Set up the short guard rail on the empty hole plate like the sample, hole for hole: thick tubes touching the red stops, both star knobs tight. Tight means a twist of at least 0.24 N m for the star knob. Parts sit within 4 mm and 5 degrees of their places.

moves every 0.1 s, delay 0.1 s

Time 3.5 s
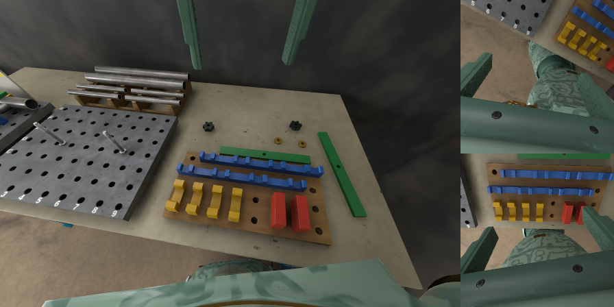C555 R508523302501600500600499509110e577483289 L442508280500600500599501510110e386487247 E494555

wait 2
Re500499500 Le499499500
R500501500e501497501 Le498497500
Re501495501 Le497496500
Re501494500 L500501499e497495500
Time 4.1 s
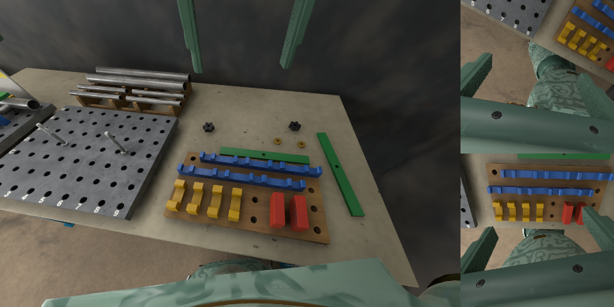C555 R508526304501600500600499509110e577484290 L442511282500600499599500510110e386489248 E494555

Re502493500 Le496494500
Re502492500 L500500500e496493499
Re502491500 Le496492499
Re501491500 Le496491499
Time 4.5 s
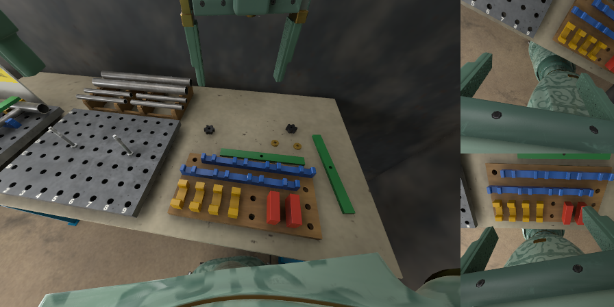C555 R507533307501600500600499509110e577488293 L441518285500600499599501510110e384493251 E494555

Re501490500 Le496490498
Re501490500 Le496490498
R500500500e501489500 Le497490498
Re501489500 Le497490498
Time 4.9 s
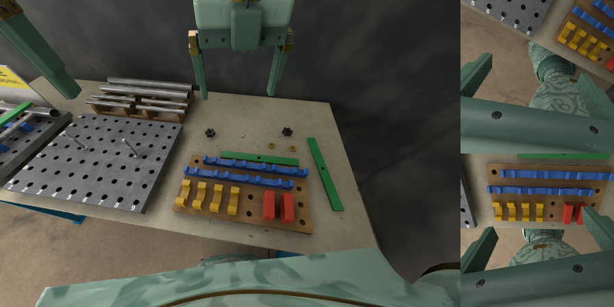C555 R507542311501600499600499509110e577493298 L441527289499600499599501510110e382498254 E494555

Re501490500 L501499499e497490498
R500499500e501491500 Le498490497
Re501492500 L500499500e498491497
R500499499e501493500 Le498493498
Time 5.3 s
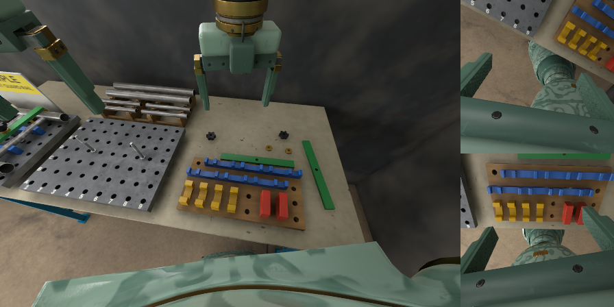C555 R507550315501600499600499509110e577496301 L441535292499600499599501510110e381502257 E494555

R500498499e500495500 L500498499
Re500495499
hold
hold
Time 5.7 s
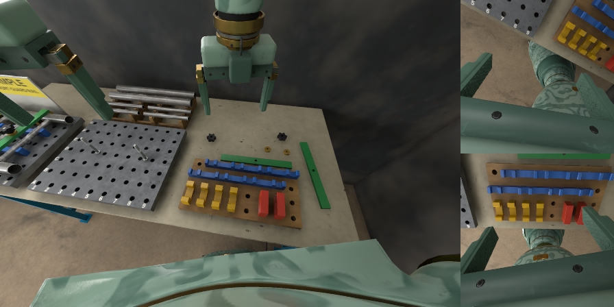C555 R507554316501600500600499509110e577498303 L440539294499600499599501510110e380504258 E494555

hold
hold
B500501500
B500505500
B501510499
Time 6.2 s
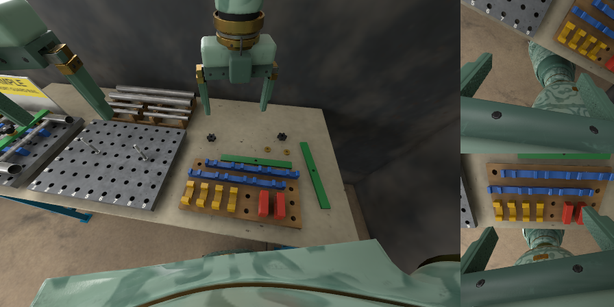C555 R507554316501600500600499509110e577498302 L440539294499600499599501510110e380503258 E494555

B502515499
B502521499
L499500500 B503527498
B504532498
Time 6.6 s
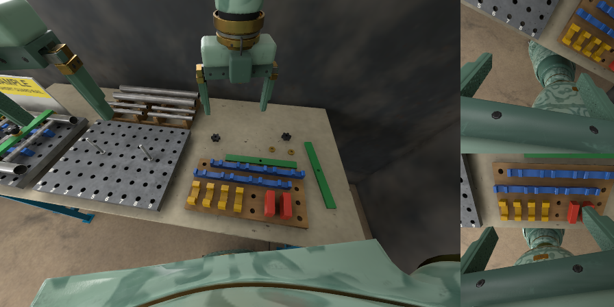C555 R506554316501600500600499509110e577498302 L440539294499600499599501510110e380503258 E494555

B504536498
B504541497
B504545497
B505548497
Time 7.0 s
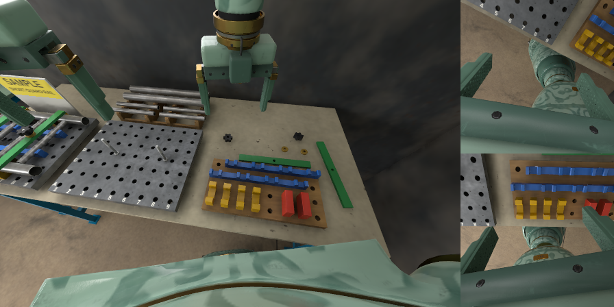C555 R506554316501600500600499509110e577498302 L440539294499600499599501510110e380503258 E494555

B506552497
B506555497
B506557496
B506559496
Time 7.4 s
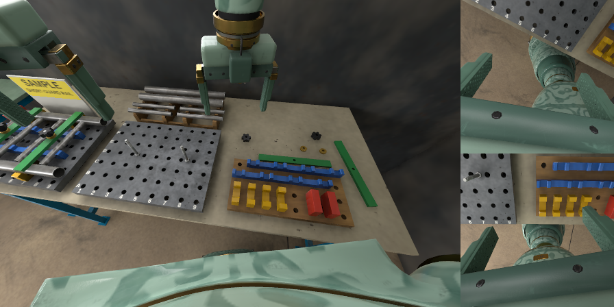C555 R507554316501600500600499509110e577498302 L440539294499600499599501510110e380503258 E494555

B506560496
B506561496
B506561497
B506561497
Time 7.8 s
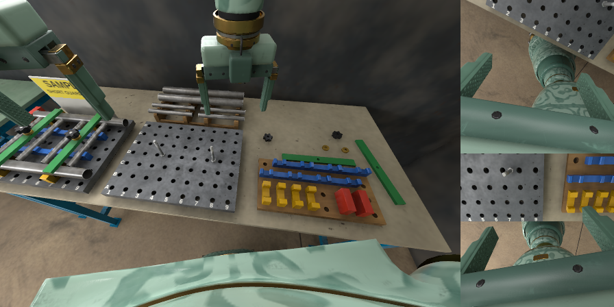C555 R507554316501600500600499509110e577498302 L440539294499600499599501510110e380503258 E494555

B506560496
B507559496
B506557496
B506555497
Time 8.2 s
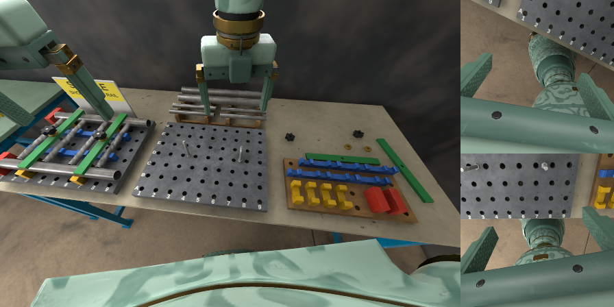C555 R507554316501600500600499509110e577498303 L440539294500600500599501510110e380503258 E494555

B506552497
B505548497
B504544497
B504540497
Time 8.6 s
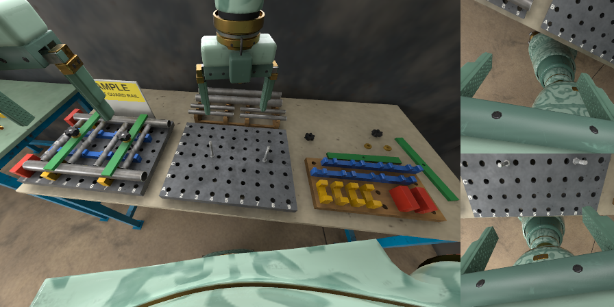C555 R507554316501600500600499509110e577498302 L440539294500600499599500510110e380503258 E494555

B504536498
B503530498
B503525498
B502520499
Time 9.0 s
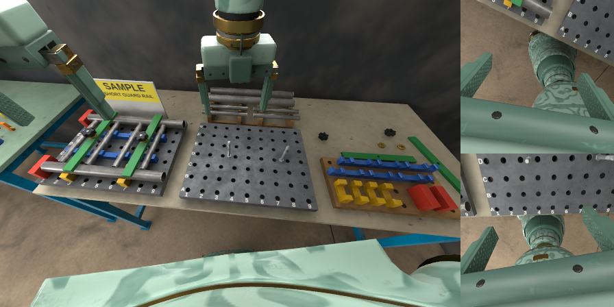C555 R507554316501600500600499509110e578498302 L441539294500600499599500510110e380503258 E494555

B501515499
B501510500
hold
hold
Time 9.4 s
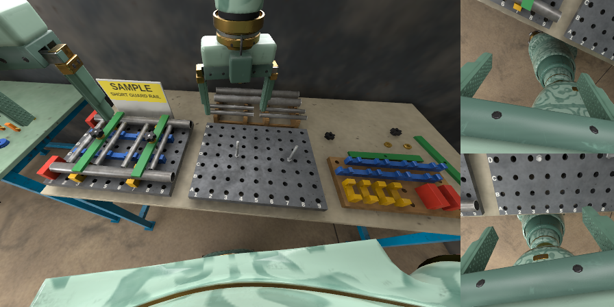C555 R507554316501600500600499509110e577498302 L440539294500600500599500510110e380503258 E494555

hold
hold
hold
hold
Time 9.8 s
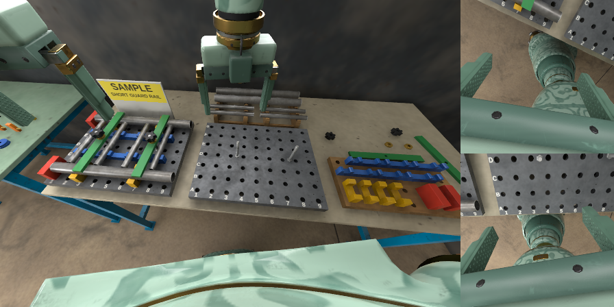C555 R507554316501600500600499509110e577498302 L440539294499600499599501510110e380503258 E494555

hold
hold
hold
hold
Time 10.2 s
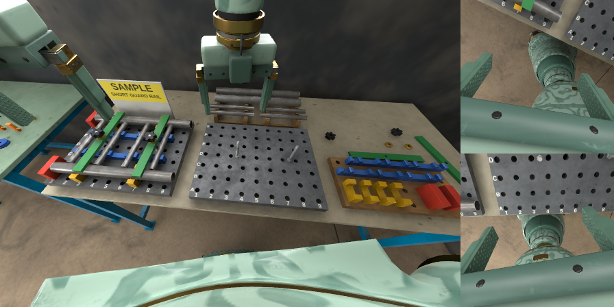C555 R507554316501600500600499509110e577498302 L440539294499600499599501510110e380503258 E494555

L489503498
L477508497
L466511497
L461512497
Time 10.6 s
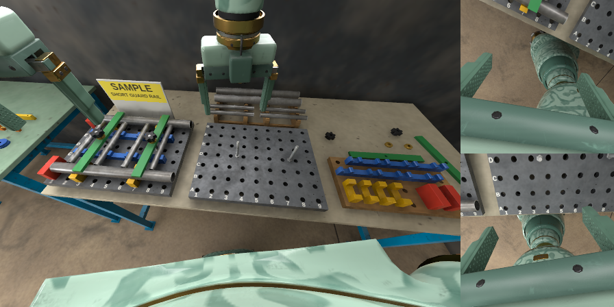C555 R507554316501600500600499509110e577498302 L434542293500600500600500510110e377506254 E494555

L469510497
L479507497
L484505498
L485505498e496498484
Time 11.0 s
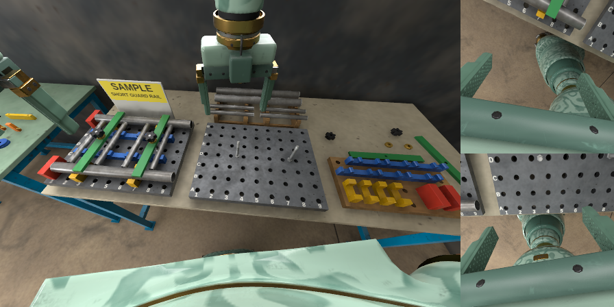C555 R507554316501600500600499509110e577498302 L421546292500600499599500510110e371512245 E494555

L485505499e499484477
L486505499500501500500e504473474
L488505499e506472475
L492503499500499500500e505482484
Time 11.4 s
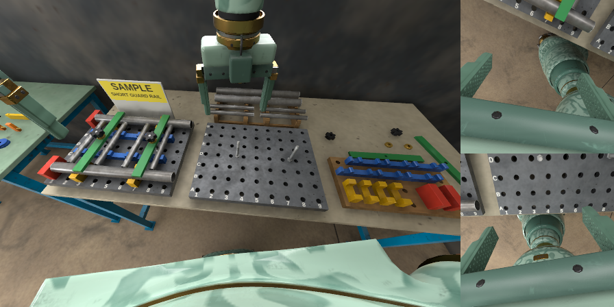C555 R507554316501600500600499509110e577498302 L414548292500600499600500509110e371506236 E494555

Le502493494
hold
hold
hold
hold
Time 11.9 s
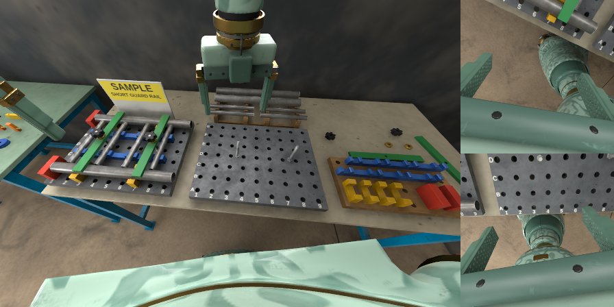C555 R507554316501600500600499509110e577498302 L413549292500600500599500511110e372502232 E494555

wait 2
R498500498499501501500
R495500496498503503500
R491501493496504506500e502503501
R488501491494506508500e503503501
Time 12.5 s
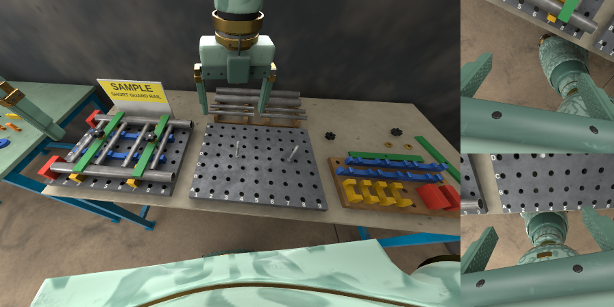C555 R505554315497600497600503506110e577499303 L413549292500600499599501511110e372502232 E494555

R485500488493508509500e503505502 L500499499
R481499485490510511500e504506502
R477497483488513514500e506507502
R474493481485516515500e508510503
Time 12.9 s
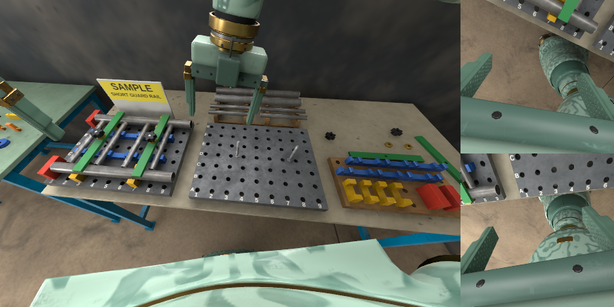C555 R497554309481597486598517491110e578500303 L413549292500600499599501511110e372502232 E494555

R472488480481518516500e506512504
R469483480477520517500e507511503
R468477481474523517500e508512503
R468470483469526517500e509516504
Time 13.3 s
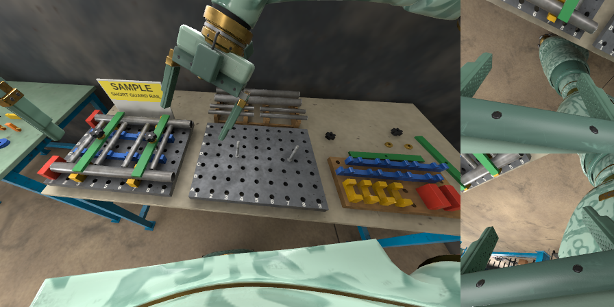C555 R484549301453583469584532456110e581504305 L413549292500600499599501511110e372502232 E494555

R469464488464527517500e510518504
R471458496460529516500e511518503
R474453505455530515500e511518502
R478450515449531515500e512518502
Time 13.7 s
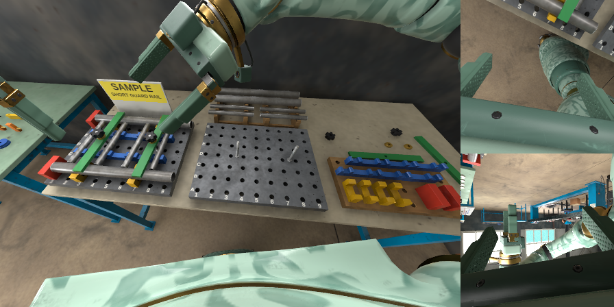C555 R471533298421547460550510414110e584510306 L412549292500600499599501511110e372502232 E494555

R485451526445530514500e510519502
R493455538440530513500
R500463550437529513500
R508473559435528513500
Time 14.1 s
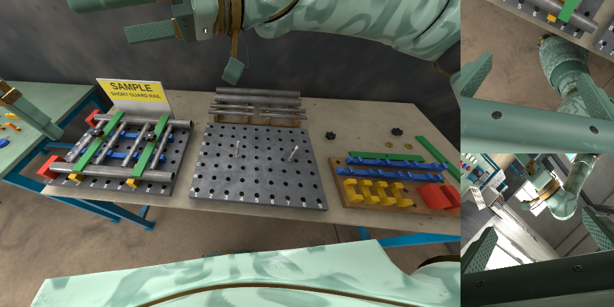C555 R465512311402503482513440421110e589517306 L413548292500600500599501511110e372502232 E494555

R516487563434527513500
R524498561435526513500
R530510556438525512500
R534521551440525511500
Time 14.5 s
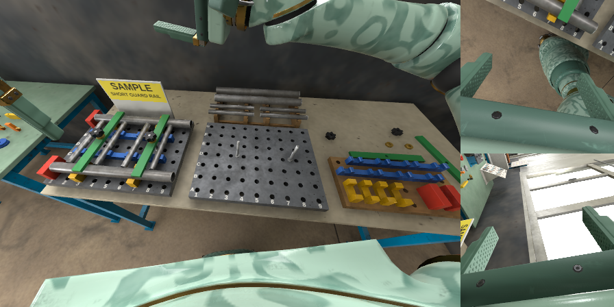C555 R473508337405489529512401502110e594524306 L413548292500600499599501511110e372502232 E494555

R537533543441525511500
R540542532443526510500
R543550522445526509500
R544553510448527507500
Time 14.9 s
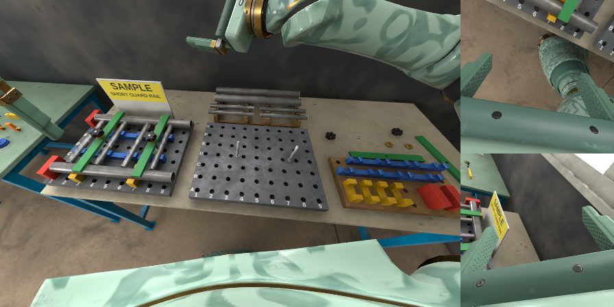C555 R490524354423517562541439568110e600527303 L413548292500600499599500511110e372502232 E494555

R544553499450527505500
R543551488454527502500e511500493
R543549479458526500500e510502493
R542544473461525498500e511502493
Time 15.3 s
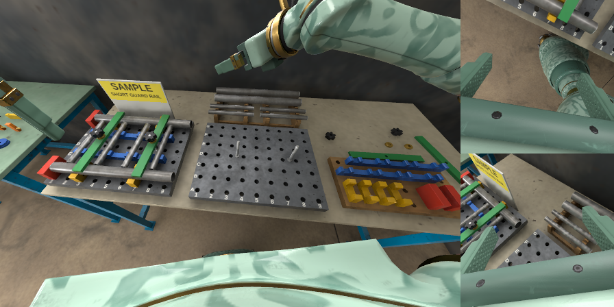C555 R509547352446558561573496568110e606528300 L413549292500600499599500511110e372502232 E494555

R541538469465524495500e508502495
R539532466468522493500e507501495
R536526464472520493500e508500494
R534520465476518492500e506500495
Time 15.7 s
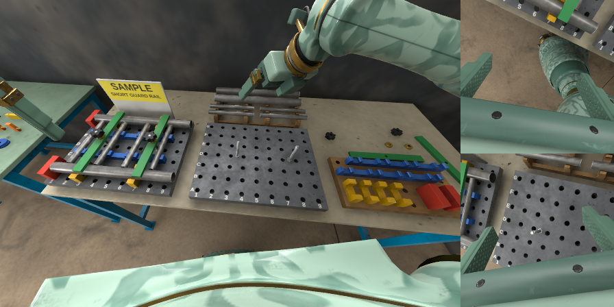C555 R526563338469587539592518534110e610530297 L413549292500600499599500511110e372502232 E494555

R532515467479515491500e505502496
R529511470481513491500e505501496
R525508473484511492500e504499496
R522505476487509492500e505499496
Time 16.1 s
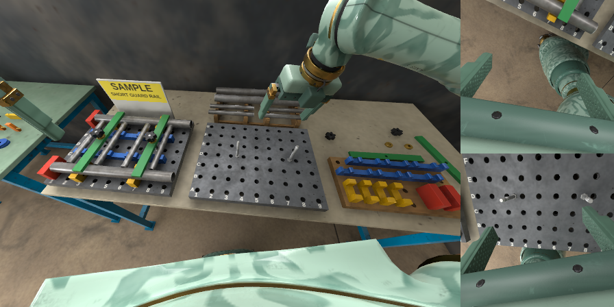C555 R539569324486598517599513508110e614530294 L413549292500600499599501511110e372502232 E494555

R519503480490508493500e503499497
R516501484492506494500e502501498
R513501487493505495500e503502498
R510501490495503496500e501500499
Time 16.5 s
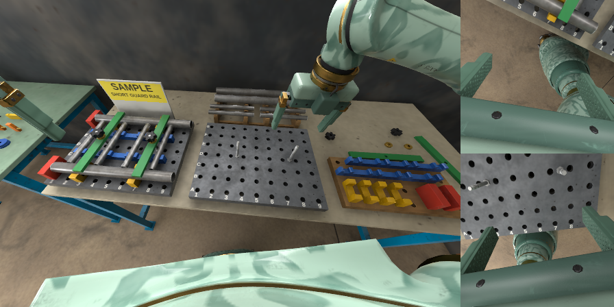C555 R547570317496600504600504496110e616531292 L413549292500600499599501511110e372502232 E494555

R507500493497502497500e501499499
Re499498500
hold
R500500499
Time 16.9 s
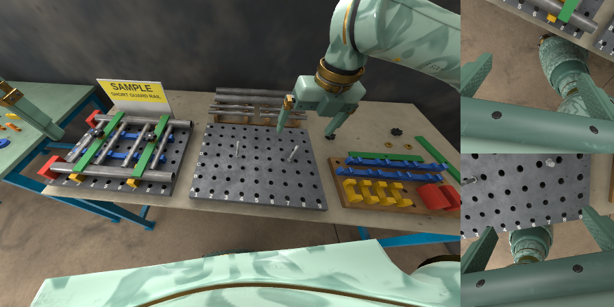C555 R549570314500600500600500493110e616530292 L413549292500600499599501511110e372502232 E494555

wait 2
E498499
E485493
E468486
E460482
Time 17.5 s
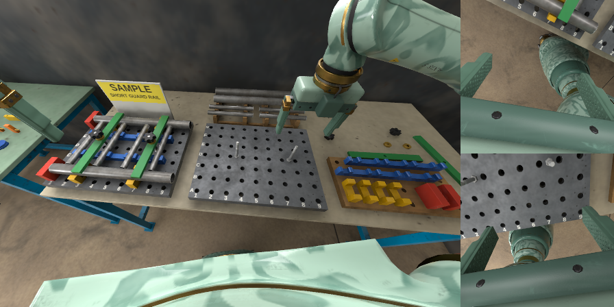C554 R548570315500600500600500495110e616530293 L412549290500600499599501512110e372502230 E493554

E469486
hold
hold
hold
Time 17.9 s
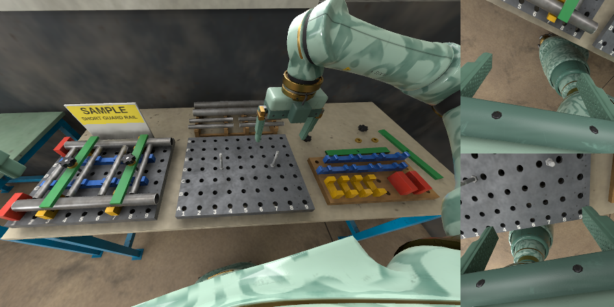C551 R536572319500600500600500509110e606532307 L404550276500600499597501526110e373503211 E485551

hold
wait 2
R507492499500500500460
R516488497500500499460
R530503495500501500460
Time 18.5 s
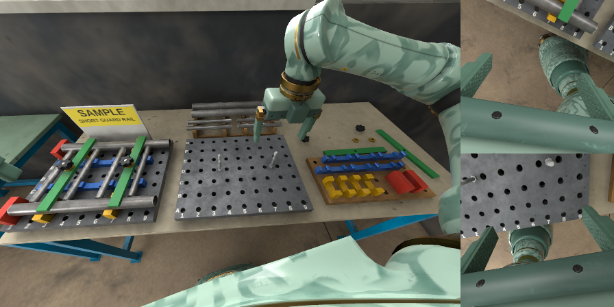C551 R536570319500600500600500510099e606531307 L404550275500600499596501526110e373503210 E485551

R542522494500501500472
R549533493
R549535493
R549536493500501499500
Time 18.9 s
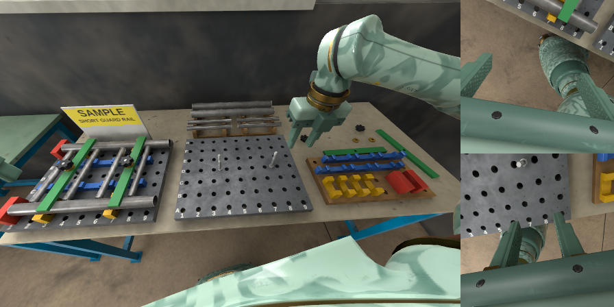C551 R552578317499600500600501509042e620536294 L404550275500600499596500526110e373503210 E485551

R549536493
R549536493500501499500
R548535493
R547535493
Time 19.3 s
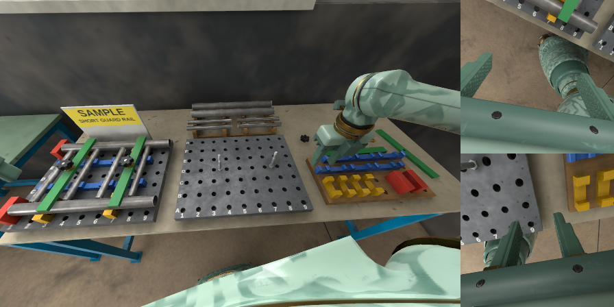C551 R574594313500600500600500507042e634537273 L404550275500600499596500526110e373503210 E485551

R543535493
R534533495
R524529496500501500500
R513523498
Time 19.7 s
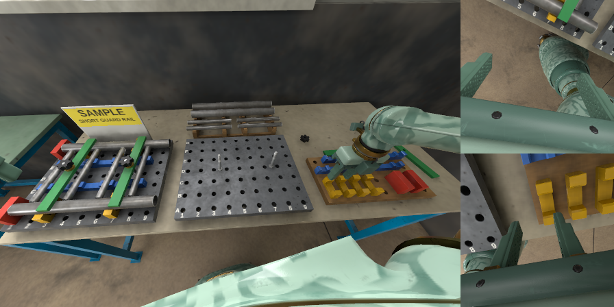C551 R592609311500600499600500507042e638533259 L404550275500600499596500526110e373503210 E485551

R505517499
R501510500
hold
hold
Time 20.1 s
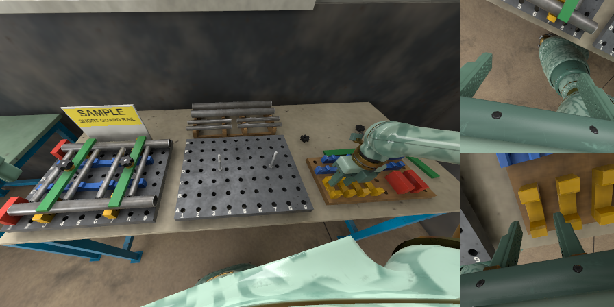C551 R596617310500600499600500506042e638533259 L404550275500600499596501526110e373503210 E485551

hold
hold
R498507501501500500500
R497516501
R498519501
